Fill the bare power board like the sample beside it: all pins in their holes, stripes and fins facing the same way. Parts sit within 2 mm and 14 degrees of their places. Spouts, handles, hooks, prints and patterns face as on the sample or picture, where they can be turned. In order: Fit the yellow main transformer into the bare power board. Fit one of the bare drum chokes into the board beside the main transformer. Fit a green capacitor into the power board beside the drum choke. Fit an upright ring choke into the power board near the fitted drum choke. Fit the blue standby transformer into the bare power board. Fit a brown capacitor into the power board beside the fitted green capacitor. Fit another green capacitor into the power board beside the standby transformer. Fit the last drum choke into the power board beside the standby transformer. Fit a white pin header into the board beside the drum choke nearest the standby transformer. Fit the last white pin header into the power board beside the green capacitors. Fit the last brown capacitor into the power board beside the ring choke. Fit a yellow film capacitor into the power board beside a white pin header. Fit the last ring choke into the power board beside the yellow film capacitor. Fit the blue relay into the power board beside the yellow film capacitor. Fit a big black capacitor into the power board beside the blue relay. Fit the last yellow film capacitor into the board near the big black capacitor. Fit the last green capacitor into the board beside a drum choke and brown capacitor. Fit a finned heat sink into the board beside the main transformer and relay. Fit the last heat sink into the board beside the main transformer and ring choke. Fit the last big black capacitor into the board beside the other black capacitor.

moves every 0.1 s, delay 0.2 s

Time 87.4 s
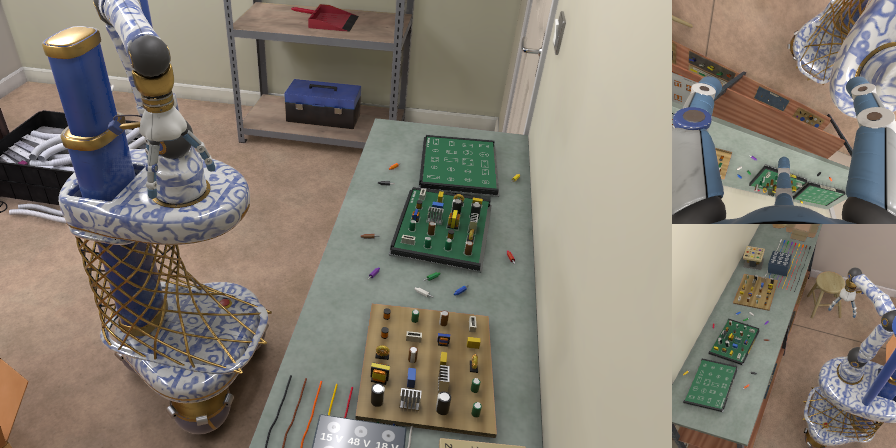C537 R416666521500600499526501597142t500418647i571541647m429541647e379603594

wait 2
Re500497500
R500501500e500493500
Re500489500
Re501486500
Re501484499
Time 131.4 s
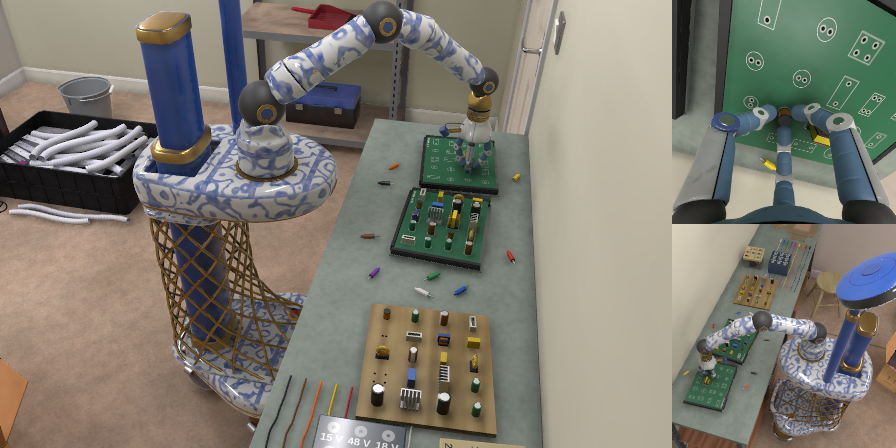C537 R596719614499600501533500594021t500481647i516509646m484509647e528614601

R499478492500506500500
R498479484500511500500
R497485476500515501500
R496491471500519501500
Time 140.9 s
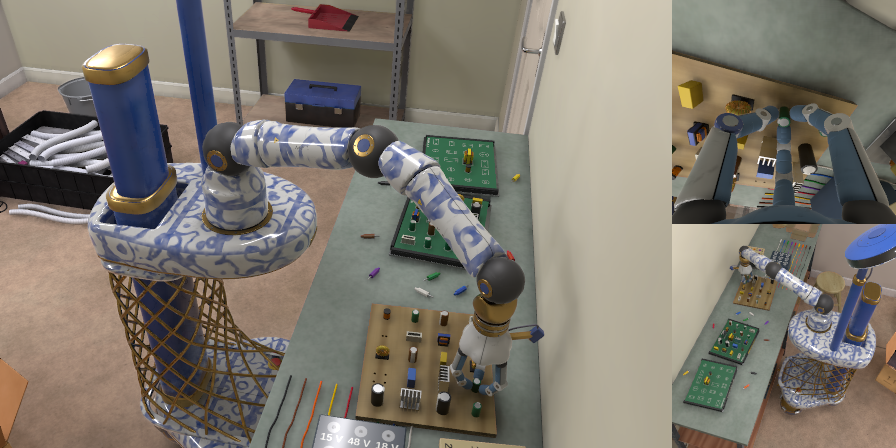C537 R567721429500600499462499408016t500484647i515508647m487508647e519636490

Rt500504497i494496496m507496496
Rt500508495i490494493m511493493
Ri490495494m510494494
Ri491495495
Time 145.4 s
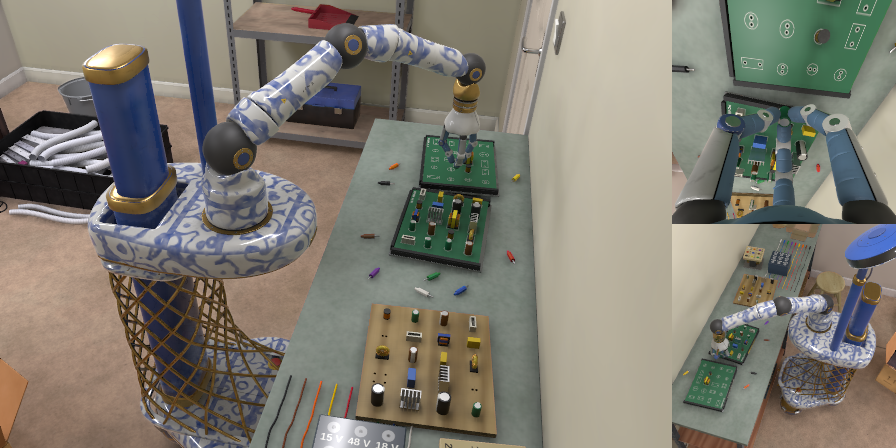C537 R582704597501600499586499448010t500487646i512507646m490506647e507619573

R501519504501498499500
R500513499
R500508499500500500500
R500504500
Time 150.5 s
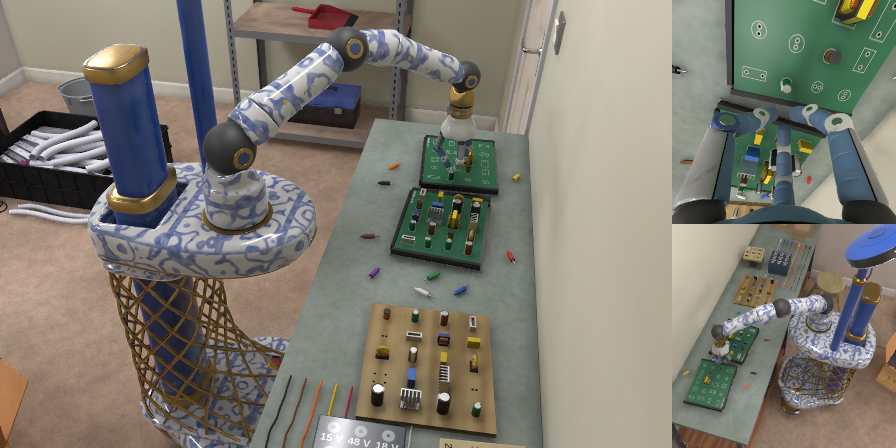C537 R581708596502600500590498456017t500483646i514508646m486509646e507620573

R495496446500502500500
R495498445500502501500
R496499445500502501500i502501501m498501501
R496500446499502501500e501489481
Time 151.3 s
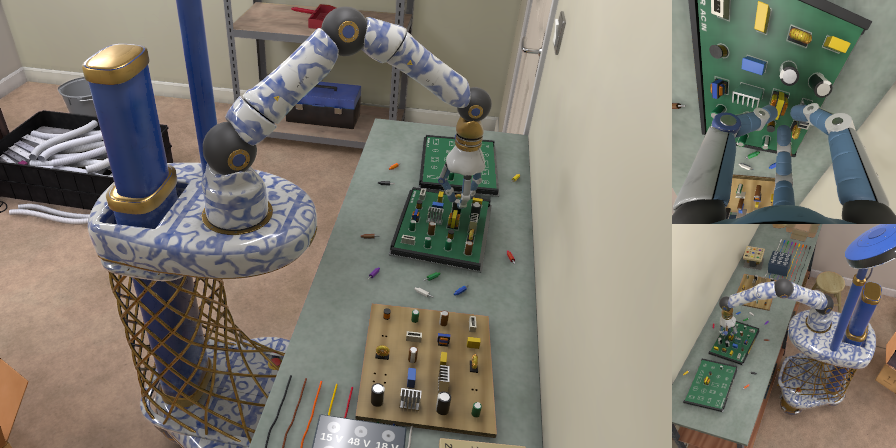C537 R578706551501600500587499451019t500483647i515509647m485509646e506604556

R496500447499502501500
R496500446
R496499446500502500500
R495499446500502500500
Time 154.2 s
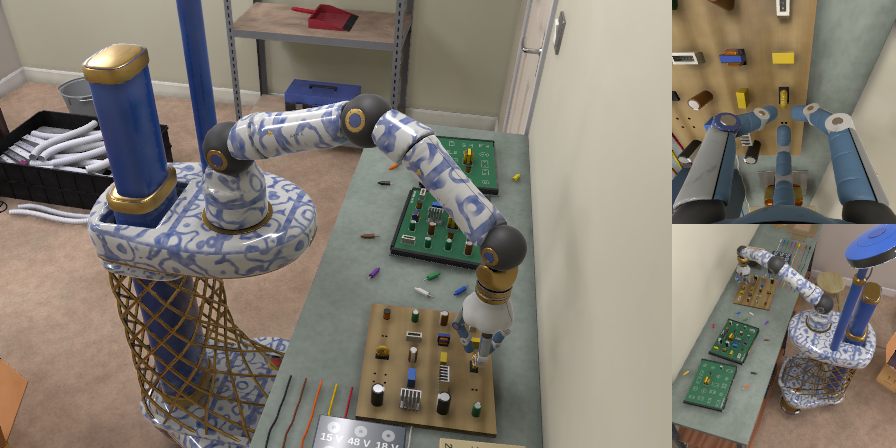C537 R569713439500600500578500437019t500483647i515509647m485509647e516622494

R500510500
R500510500
R500510500
R500509500
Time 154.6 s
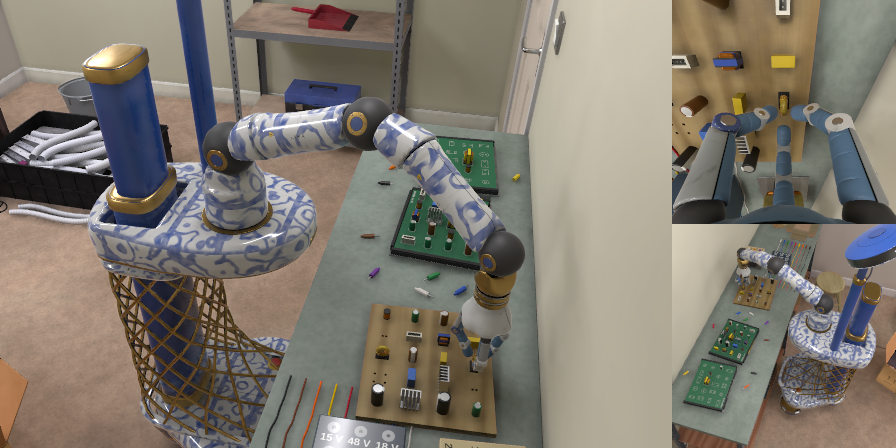C537 R569717440500600500578500437019t500483647i515509647m485509647e517624494

R500509500
R500507500
R500504500
R500502500
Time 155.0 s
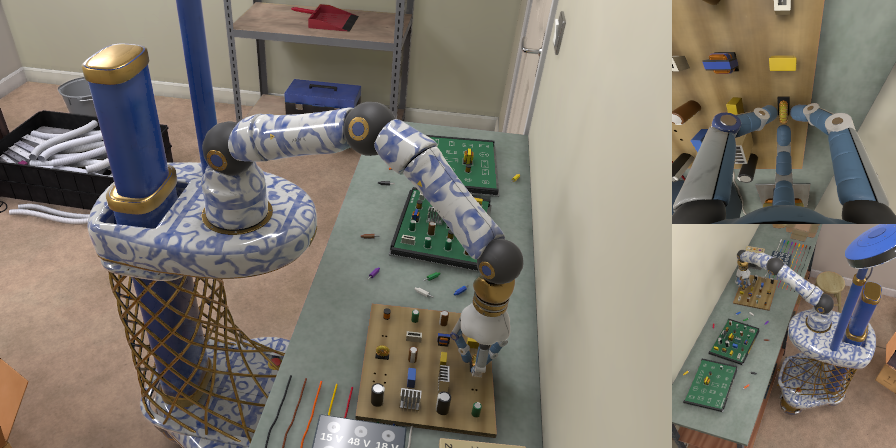C537 R569721440500600500578500437019t500483647i515509647m485509647e517626493

hold
Rt500505500i495497500m504498500
hold
Rt500505500i495497500m504498500
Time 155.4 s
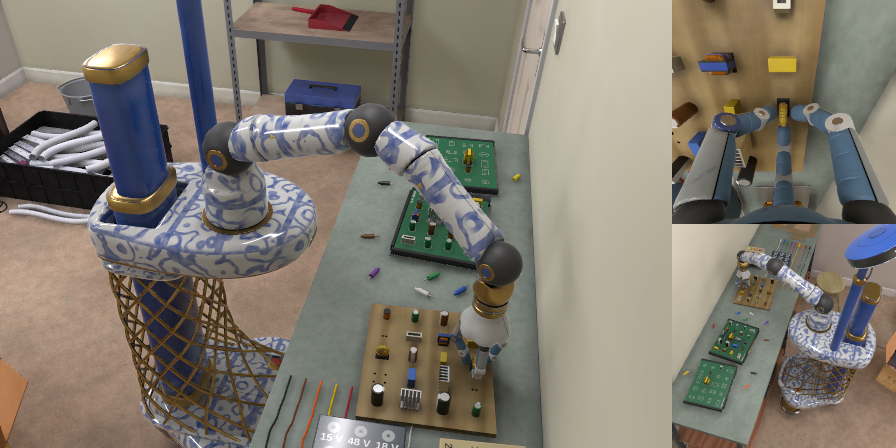C537 R569722440500600500578500437019t500483647i515509647m485509647e517627493

Rt500505500i495497500m505497500
Rt500505500i495497500
Rt500502499i498499499m502499499
Rt500504497i494496496m506496496
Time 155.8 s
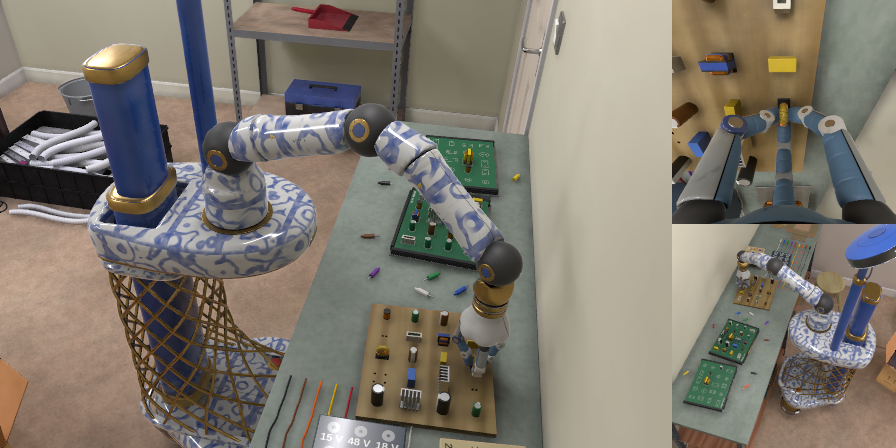C537 R569722440500600500578500437008t500489647i510506648m489507647e517627493

Rt500508495i490494493m510494493
Rm510494494
hold
hold
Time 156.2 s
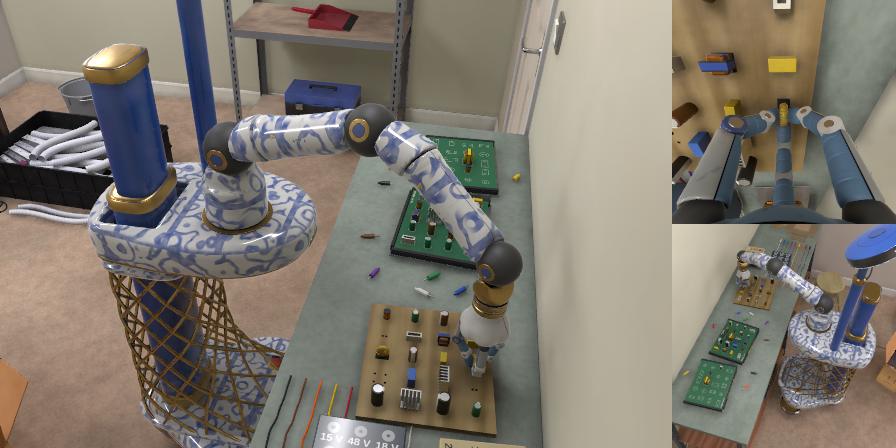C537 R569722440500600500578500437006t500489646i509505647m490506646e517627493

R500497500
R500494500
R500490500
R499486500
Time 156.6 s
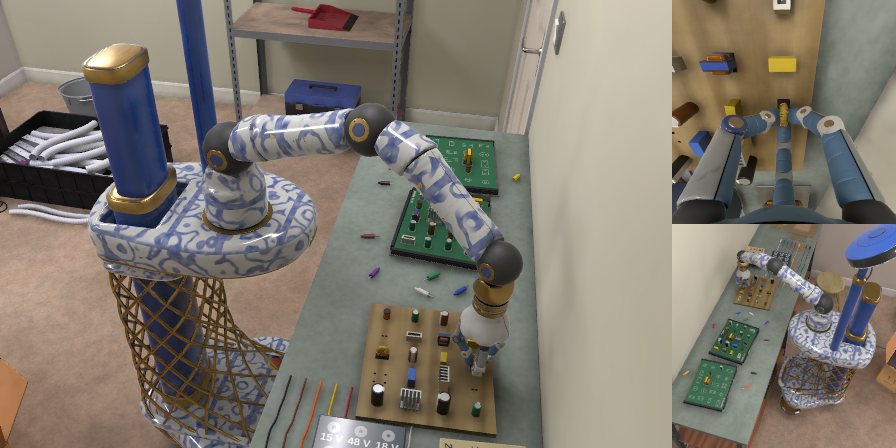C537 R569721440500600500578500437006t500489646i509505646m490506646e517626493

R500480500
R500477500
R500476500
R500479500
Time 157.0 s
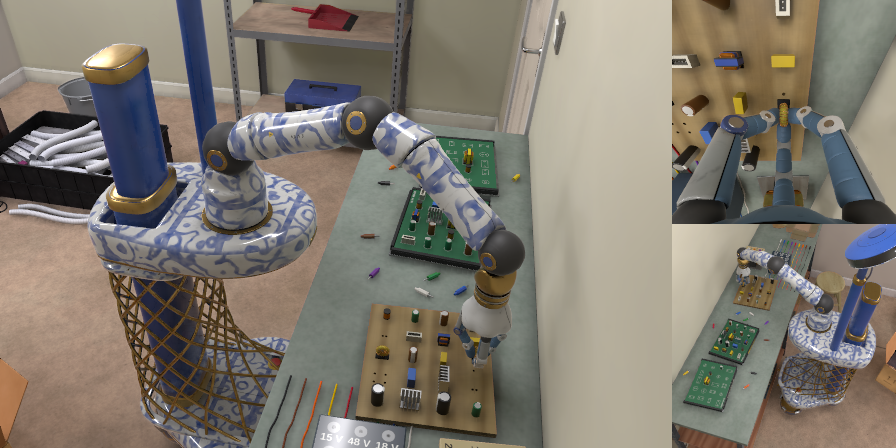C537 R569715440500600500578500437006t500489646i509505646m490506646e516623494

R500487500
R500495500
hold
hold
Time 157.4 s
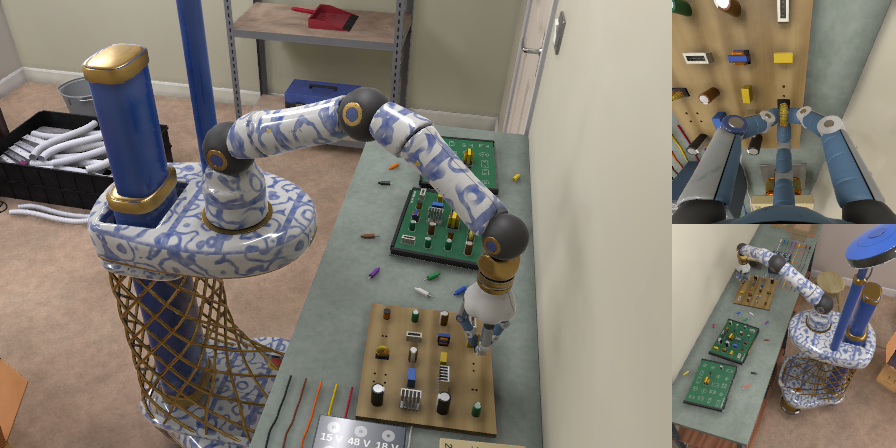C537 R569708440500600500578500437006t500489646i509505646m490506646e515620495

B500503500
B500511500
B500523500
B500535500
R500499501 B500544500
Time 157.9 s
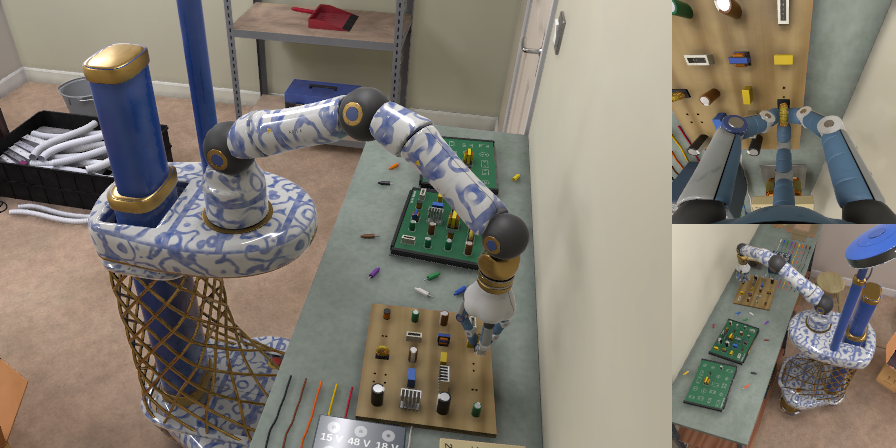C537 R569708440500600500578500437006t500489646i509505646m490506646e515620496

B500549499
B500552499
B501552500
B501550500
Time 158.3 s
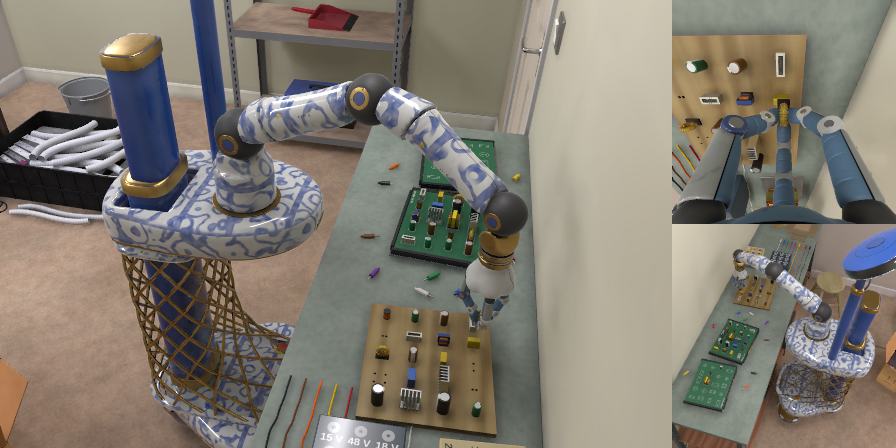C537 R573708458500600500578500437006t500489646i509505646m490506646e519620513

B500543500
B500533500
B500521500
hold
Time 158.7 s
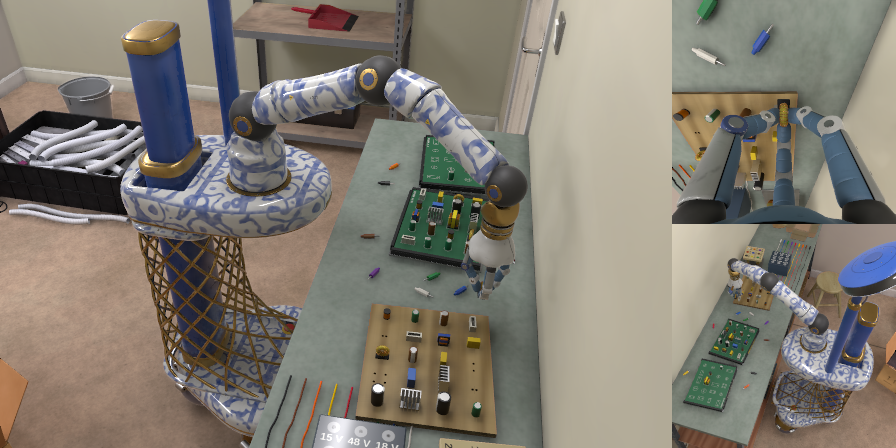C537 R578708478500600500578500437006t500489646i509505646m490506646e524620533

hold
hold
hold
hold
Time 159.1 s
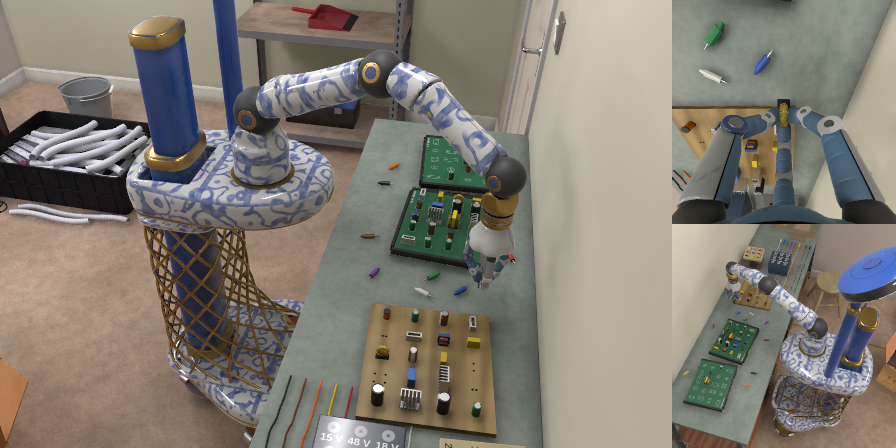C537 R579708483500600500578500437006t500489646i509505646m490506646e525620538

hold
hold
R502500511
R505500522
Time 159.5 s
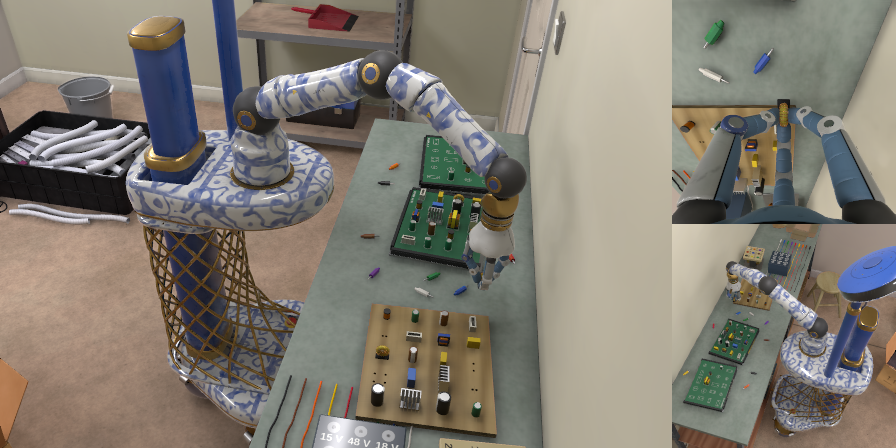C537 R579708483500600500578500437006t500489646i509505646m490506646e525620538

R508499535
R509499542
R510499548
R511499551501500499500
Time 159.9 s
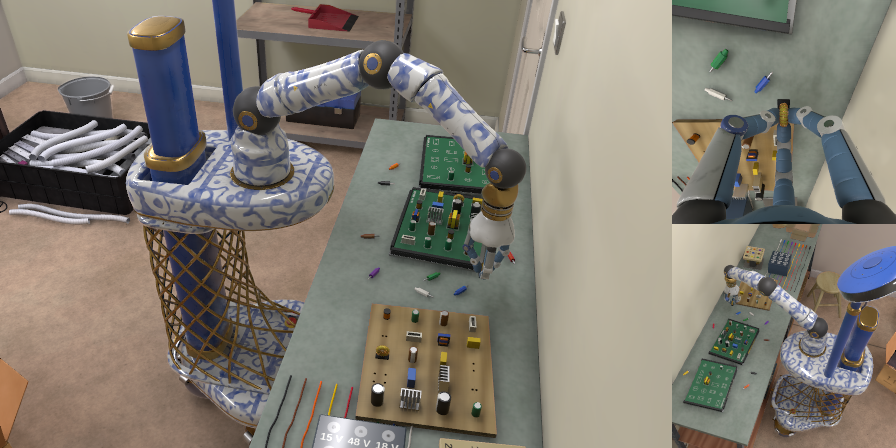C537 R581708493500600500578500437006t500489646i509505646m490506646e525616543

R512499552
R511500552
R511500552
R511500552
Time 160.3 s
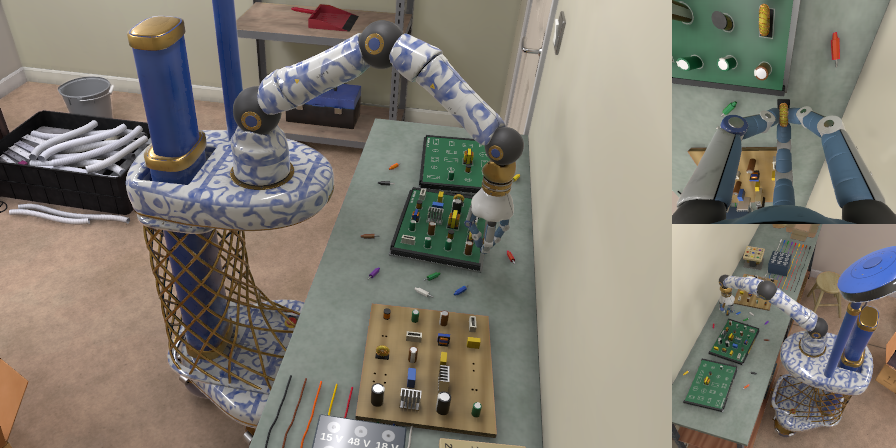C537 R586708515501600501578500437006t500489646i509505646m490506646e525610555

R512499551i491496495e500497530
R511499551501501500500
R511500552
R511500551
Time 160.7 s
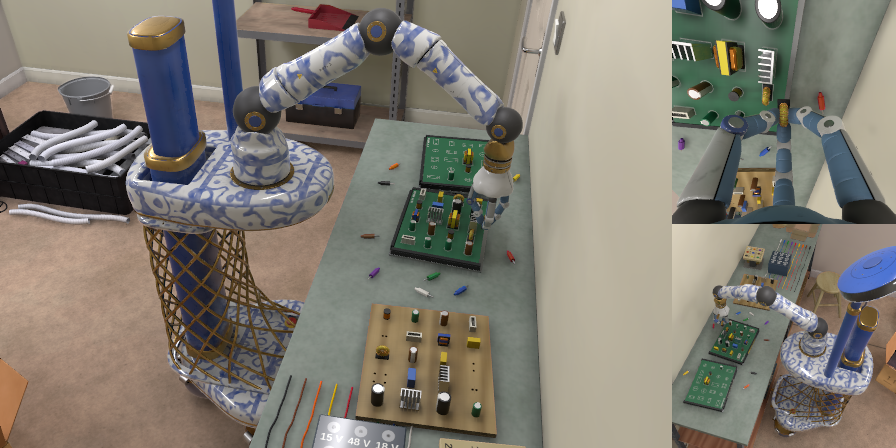C537 R591708536501600501578500437006t500489646i509505646m490506646e526608567

R512500552
R512499552500500499500
R511499552
R511499551
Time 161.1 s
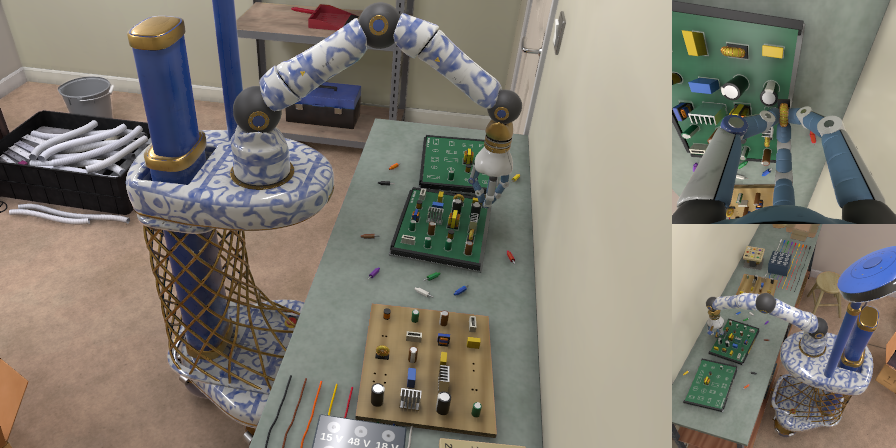C537 R596708558501600501577500436006t500490646i509505646m490506646e526609578

R512500551
R512500552
R511500552501500499500
R511500552
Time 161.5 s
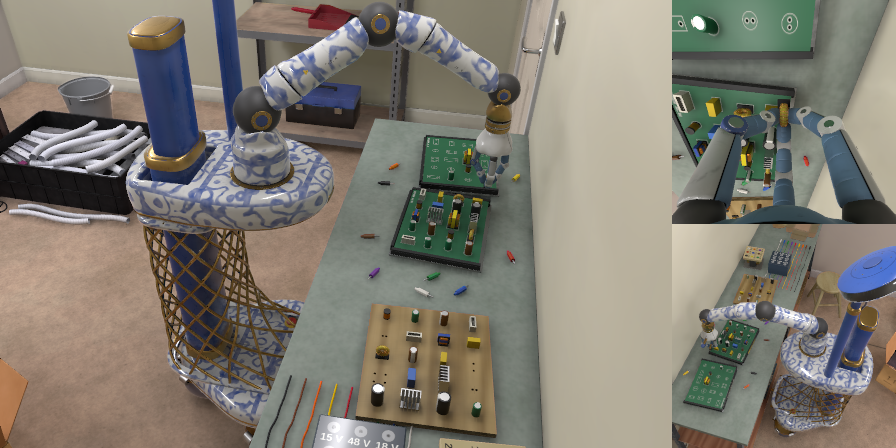C537 R601708580501600501577500436006t500490646i509505646m490506646e526611588

R512499551e502519523
R512500550
R509505541
R506510529
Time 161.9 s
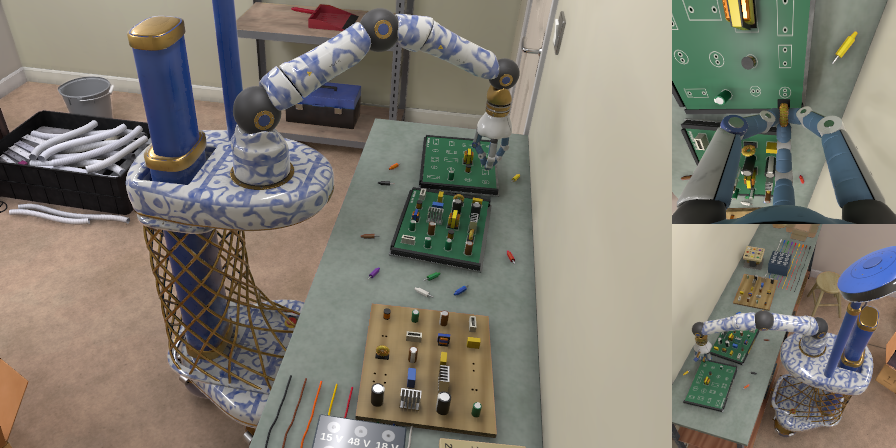C537 R606708601502600502577499436006t500490646i509505646m490506646e527618597

R504514515
R502516505
R500513500
R499509499
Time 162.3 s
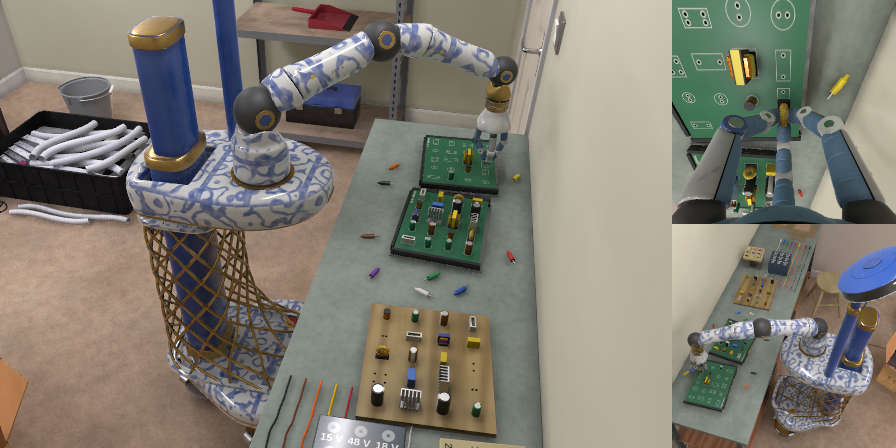C537 R608712612502600502577499436006t500490646i509505646m490506646e529626602

hold
hold
hold
R500500500
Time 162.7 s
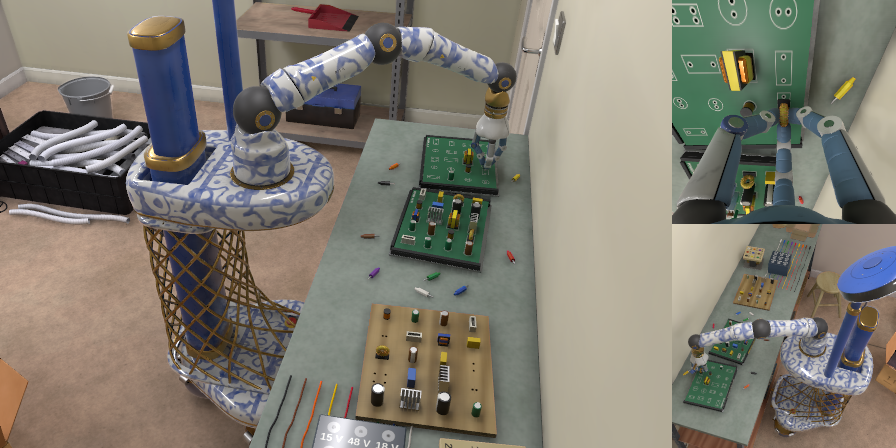C537 R608715612502600502577500436006t500490646i509505646m490506646e529628602

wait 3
R500500500501500499500
R500502499503500499500
R500503499504499500500
R500504499505499500500
R500504500504499499500
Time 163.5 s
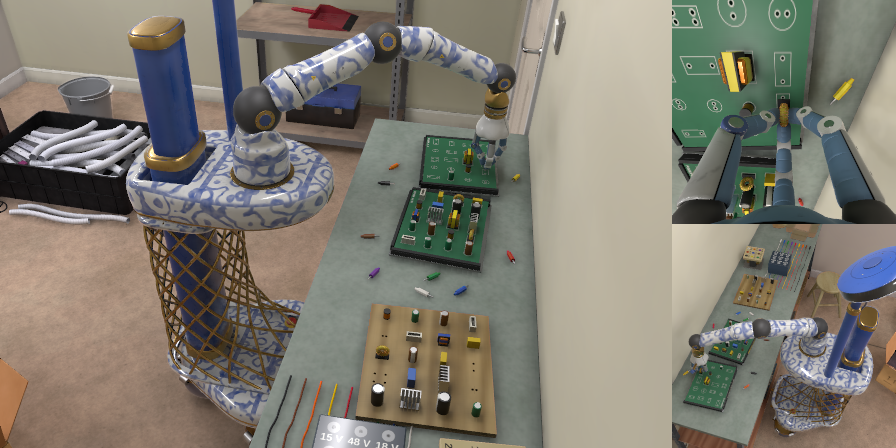C537 R608716612503600504577500436006t500490646i509505646m490506646e529627602

R500504500
R500504500
R500504500
R500504500
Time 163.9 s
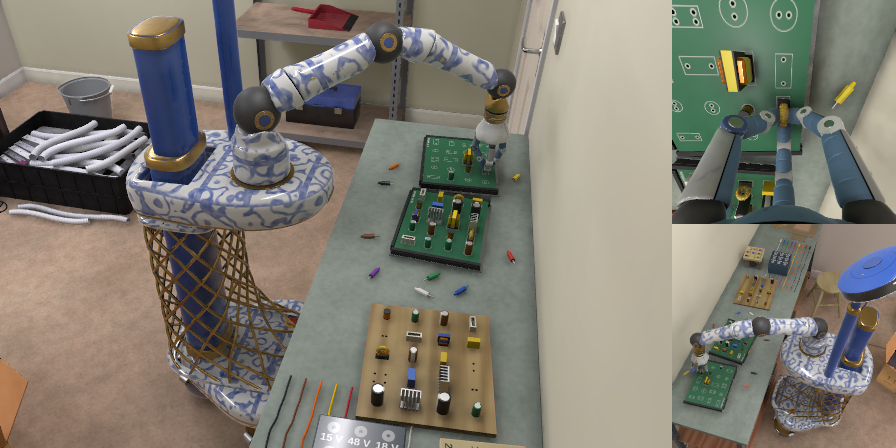C537 R608718612504600509578503437006t500490646i509505646m490506646e530626600

R500504500
R500504500
R500504500
R500504500
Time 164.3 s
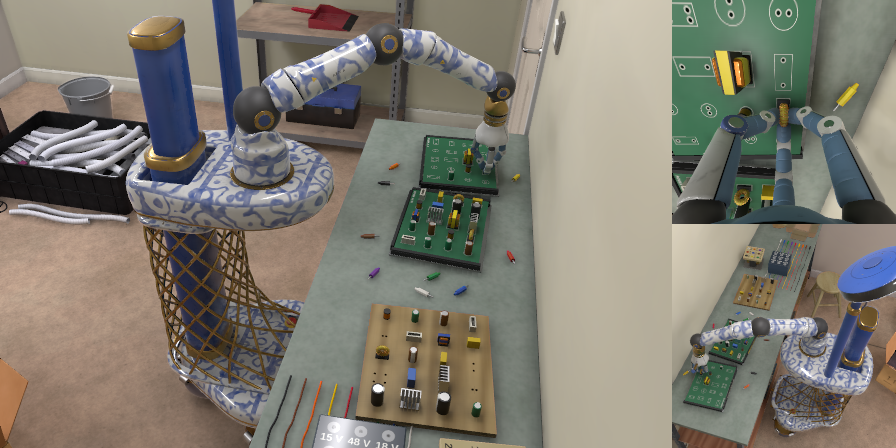C537 R608719612504600509578503437006t500490646i509505646m490506646e530627600

R500500500
hold
hold
hold
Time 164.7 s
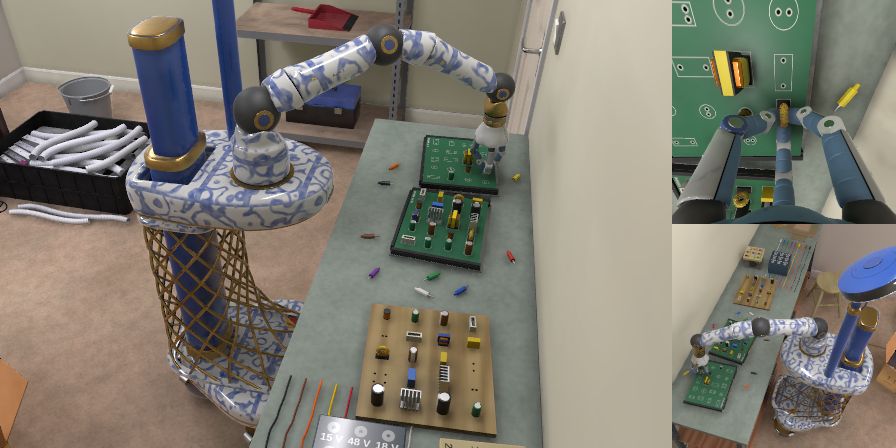C537 R608720612504600509578503437005t500490646i509505646m490506646e530627600

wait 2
Rt499505497i493496496m508495495
R500500499t500502499i497499499m503498499
Rt500499500i501500500m499500500
Rt500499500i501501500m499501500
Rt500499500i501501500m499501500
Rt500498500i502501500m498501500
Rt500496500i503502500m497502500
hold
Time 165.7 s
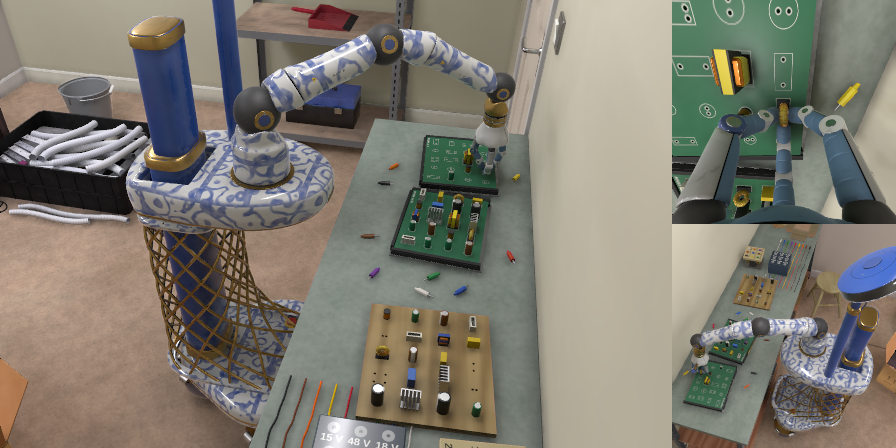C537 R608720612504600509578503437010t500488646i510506647m488507647e530627600

Ri503502500m499501500
Rt500499500
hold
hold
R500496500
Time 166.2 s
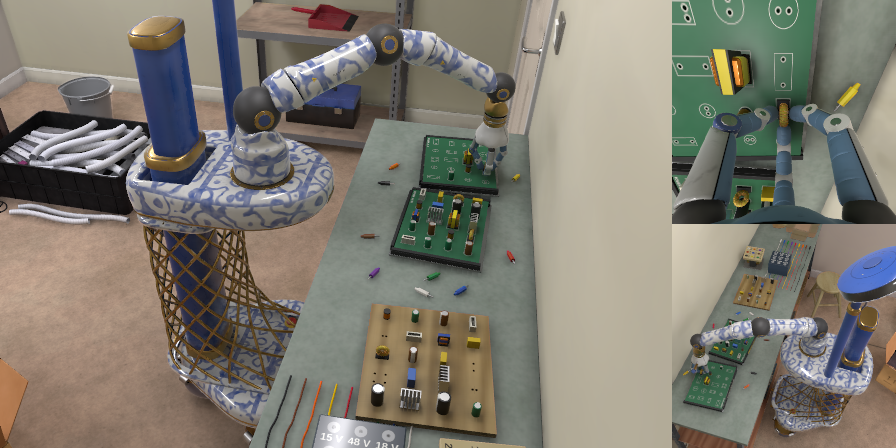C537 R608720612504600509578503437017t500484646i514508647m486508647e530627600

R500491500
R500484500
R499479498t500497500i503501500m497501500
R495477487500505501500t500493500i505503500m495503500
R491478473500510502500t500494500i505503500m495503500
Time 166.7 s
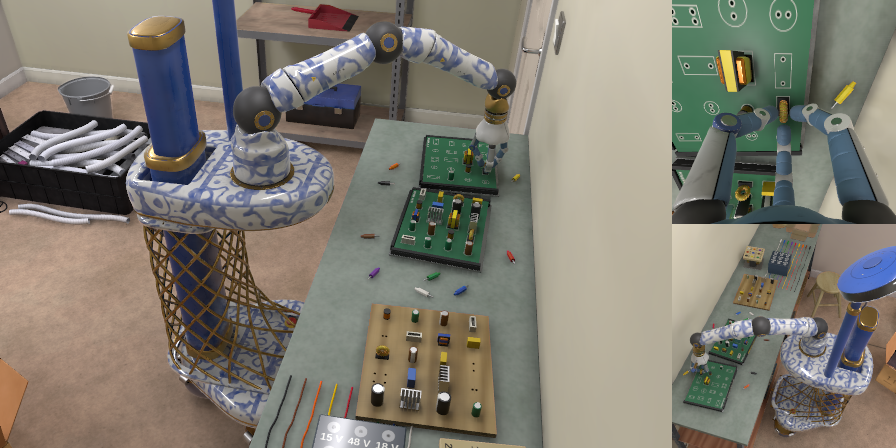C537 R608716612504600509578503437017t500484646i514508647m486508647e530626600

R487483460500512502500
R485490453499513502500
R483495450499513502500
R483497449499513501500
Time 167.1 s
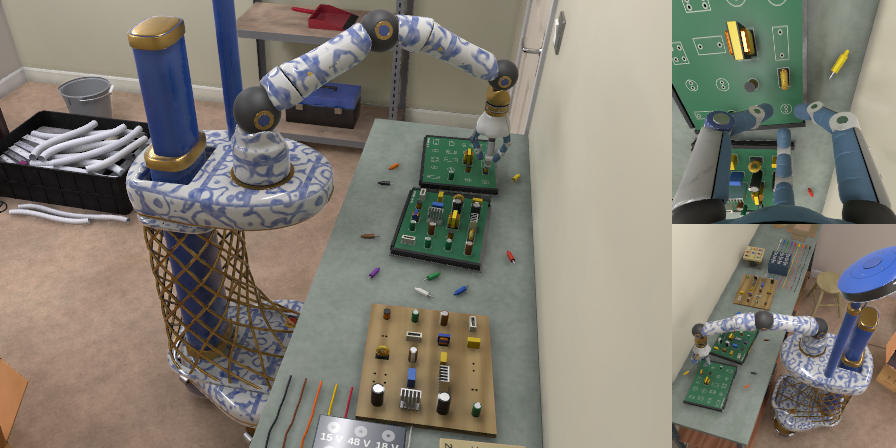C537 R605708602503600509570504429029t500477646i519511647m481511646e527617596

R483498449500513501500
R483498450500513502500
R483499449499513502500e497491485
R483499449499512502500e498493486
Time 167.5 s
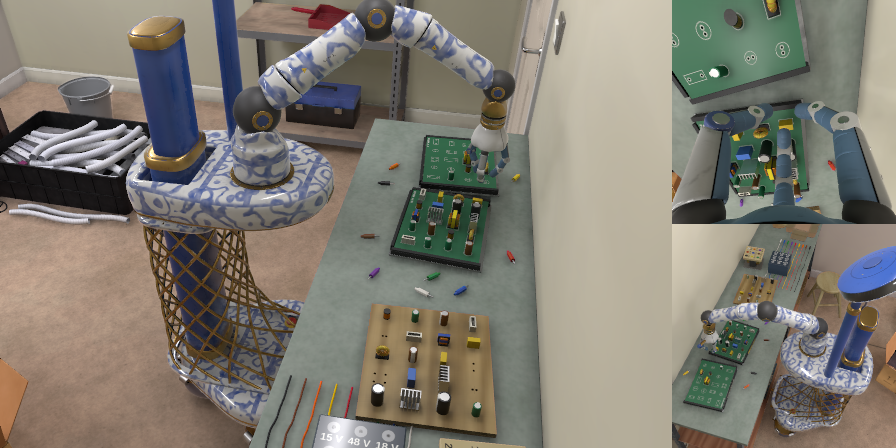C537 R598706581503600508556504417030t500477646i520511647m480511647e523608589

R483499449499512502500
R483499449499513501500
R484499450499513501500
R484499450499513501500
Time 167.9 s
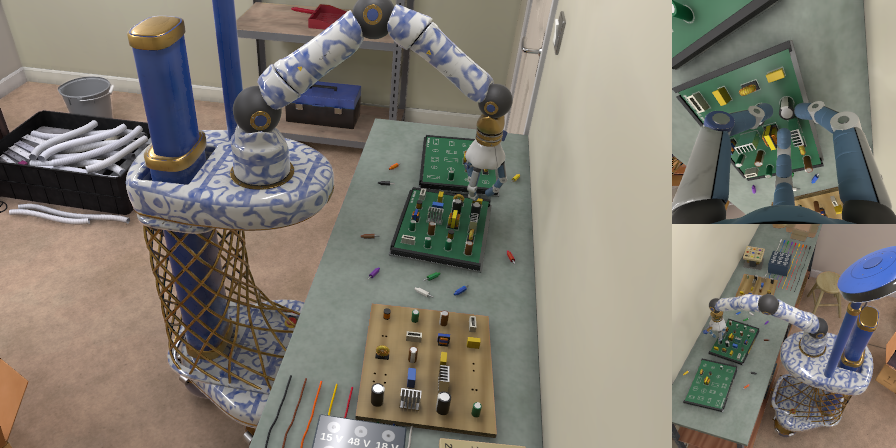C537 R591706560502600507540505408030t500477646i520511647m480511647e522605582

R483500449499513502500
R483500449499513501500
R483499450499513501500
R483499449499513501500
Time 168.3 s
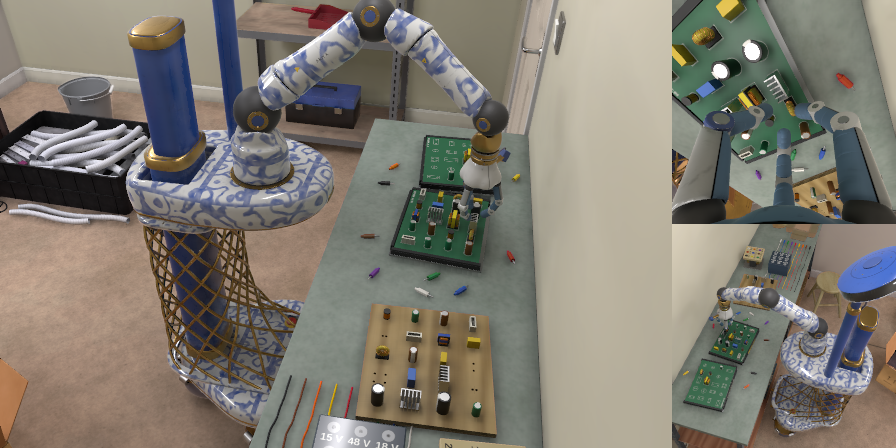C537 R585706541502600505524505403030t500477646i520511647m480511647e522603573

R484499449499513501500
R484499449499513501500e503508478
R483499450499513501500e504510477
R483500449499513501500e502510475
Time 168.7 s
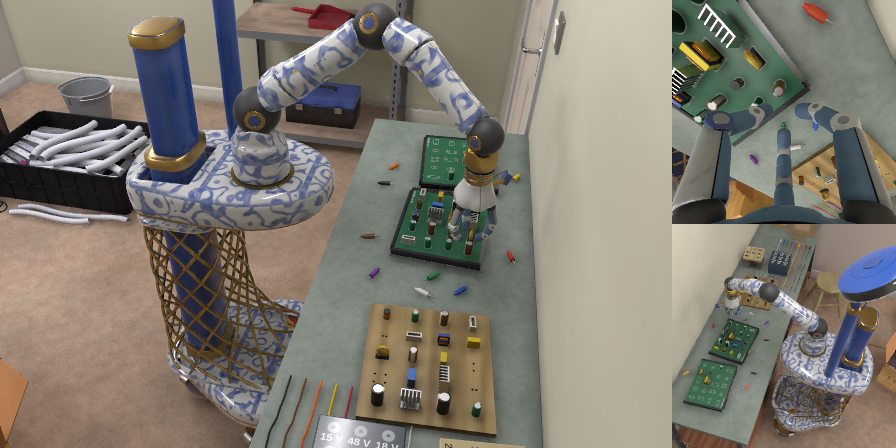C537 R577706520501600504505504400030t500477646i520511647m480511647e523605563

R483499449499512501500e502511473
R483500450499512501500
R484500450499513500500
R483501449499513500500
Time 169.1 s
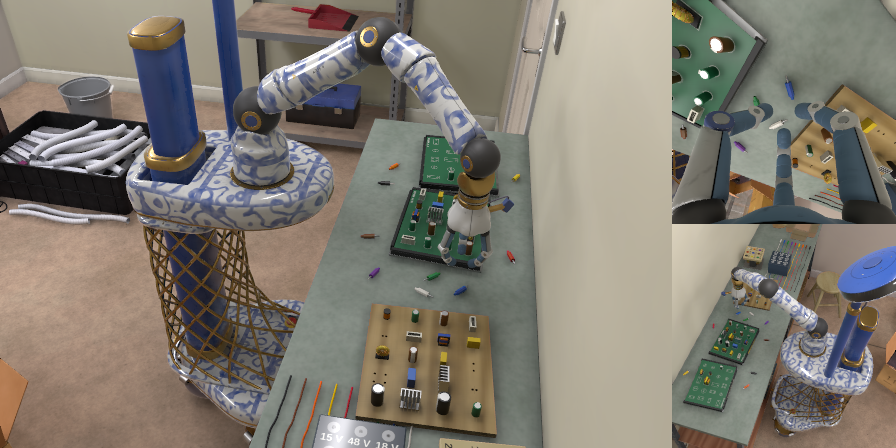C537 R569705496500600503484503401030t500477646i520511647m480511647e524609552

R483502449499513500500
R484504451499513501500
R486506456499513501500
R488508463498513500500
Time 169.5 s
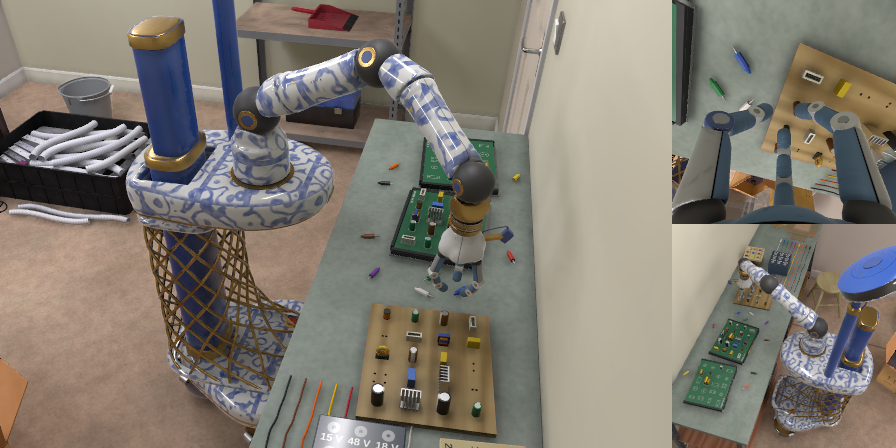C537 R562706474500600502466502406030t500477646i520511647m480511647e523616539

R491510475498513500500
R495511486499512500500
R498510494499511500500
R500508498499509500500
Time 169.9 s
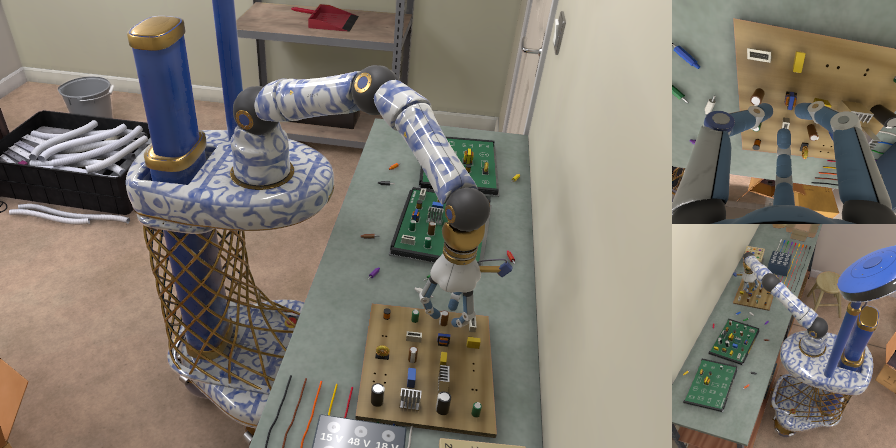C537 R557709459499600501448501414030t500477646i520511647m480511647e521624528

R500503500499506500500
R500501500
hold
hold
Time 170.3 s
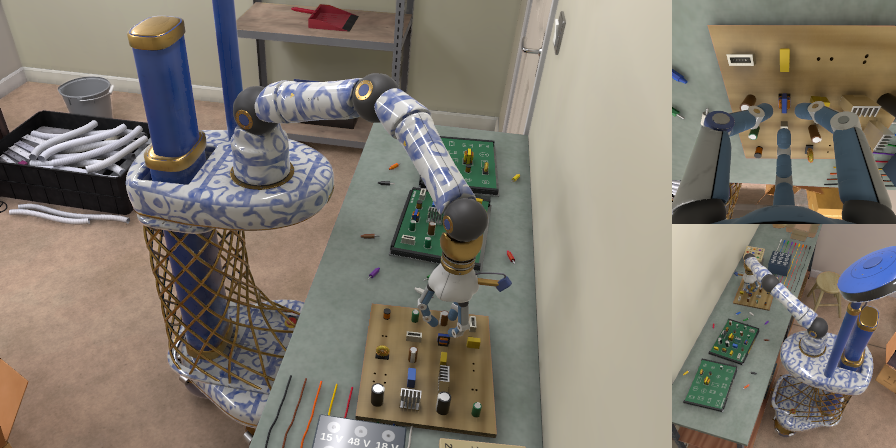C537 R557712457499600500438500422030t500477646i520511647m480511647e522627527

hold
R500504501
R500508500500499500500
R500511500
R500512500
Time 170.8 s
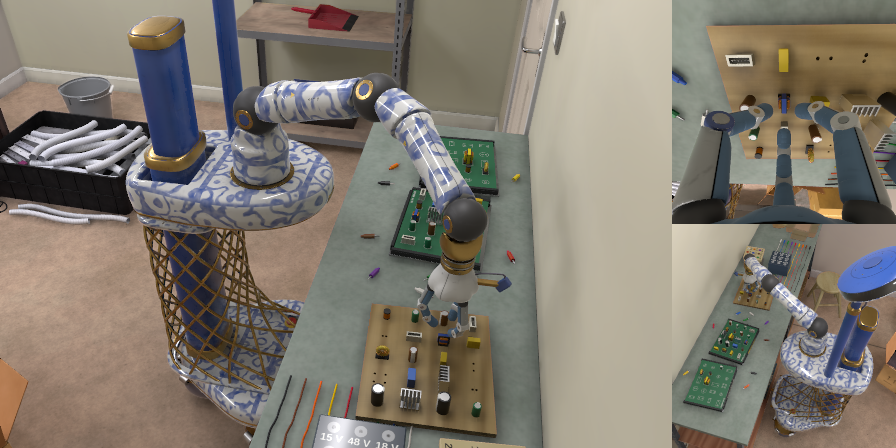C537 R557713457499600500437500422030t500477646i520511647m480511647e522627527

R500512500
R500512500
R500511500
R499510500
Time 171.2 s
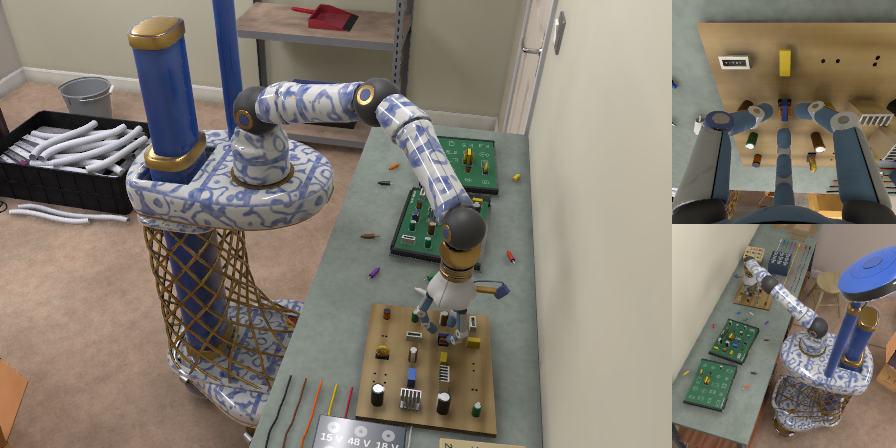C537 R557718457499600500438500422030t500477646i520511647m480511647e523629526

R500507500
R500504500
hold
hold
